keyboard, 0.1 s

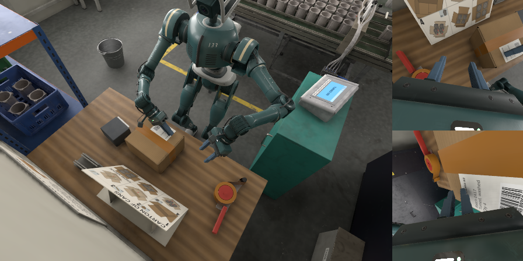R -91 946 562, 62 64 -45, -52 77 38, 14. L 73 819 387, -55 82 -18, -31 0 95, 50. Base. Camera 1099, 4 85 52, 100 -4 0

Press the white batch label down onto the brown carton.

R> a6 w4
